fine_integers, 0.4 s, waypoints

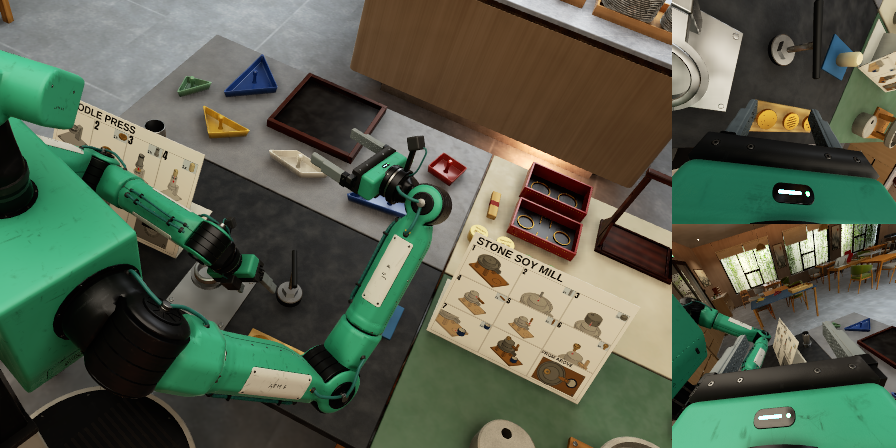R 583 -164 574, -4 100 -7, 100 4 -9, 110. L 454 -115 164, 41 -32 -85, 39 -78 48, 76. Base. Camera -114 -615 1337, 56 33 -76, 66 -73 17
58295,-16410,57444,-12731,-12135,-10801,11000,45401,-11503,16370,25794,6920,4526,7600,0,0,0

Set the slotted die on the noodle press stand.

58305,-16430,57436,-12733,-12146,-10804,11000,45183,-17407,13356,28107,1091,5277,7600,-9,-5,4
